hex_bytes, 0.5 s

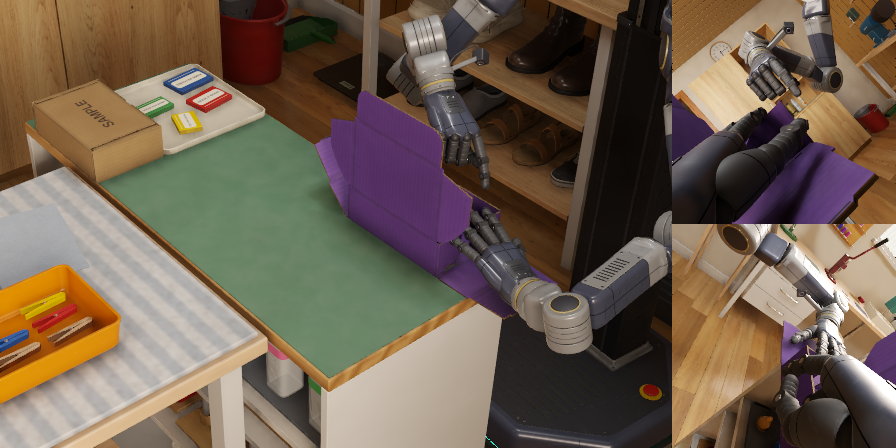R 227 1058 1589, 0 98 -17, 43 -16 -89, 0, tips 33 78 94, 29 111 121, 6 40 64, -10 37 58, -22 37 55. L 259 1129 1387, -33 76 57, 28 65 -71, 49, tips 69 -88 86, 34 -147 91, 5 -157 97, -23 -148 93, -50 -124 82. Base. Camera 1954, 1 59 80, 100 -1 0

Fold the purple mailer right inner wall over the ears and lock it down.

69729E7774F556C611FFF8008008008008008008008008008008008008008008008017F980480080080081780080080080480080F8008008008008008007FD7D77C5800800800
